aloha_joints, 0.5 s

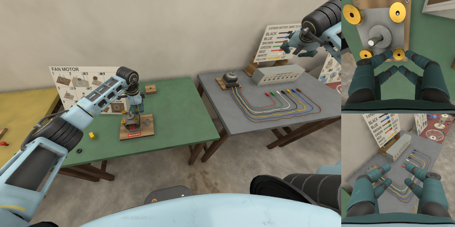R joints 102 82 -80 96 -136 86 -29, 523 -609 1239, 47 -67 -57, -82 -58 0, 28, tips 18 -22 131, 19 22 131, -19 22 131, -19 -23 131. L joints 67 15 -65 65 -118 96 41, 565 92 940, 0 0 -100, 100 -4 0, 24, tips 19 21 130, 19 -19 130, -19 -8 127, -19 8 127. Torso joints 752. Base. Camera 128 -14 1445, 60 -10 -79, -17 -99 0
[1.167, 0.264, -1.142, 1.130, -2.059, 1.669, 0.720, 0.21, 0.019, 0.021, 0.130, 0.019, -0.019, 0.130, -0.019, -0.008, 0.127, -0.019, 0.008, 0.127, 1.773, 1.435, -1.405, 1.672, -2.382, 1.499, -0.499, 0.25, 0.018, -0.022, 0.131, 0.019, 0.022, 0.131, -0.019, 0.022, 0.131, -0.019, -0.023, 0.131, 0.752, 0.000, 0.000, 0.000]

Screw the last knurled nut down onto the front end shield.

[1.124, 0.204, -0.987, 1.013, -2.199, 1.706, 1.949, 0.23, 0.019, 0.021, 0.130, 0.019, -0.020, 0.130, -0.019, -0.017, 0.129, -0.019, 0.018, 0.129, 1.772, 1.434, -1.406, 1.673, -2.382, 1.499, -0.498, 0.25, 0.018, -0.022, 0.131, 0.019, 0.022, 0.131, -0.019, 0.023, 0.131, -0.019, -0.022, 0.131, 0.753, 0.000, 0.000, 0.000]
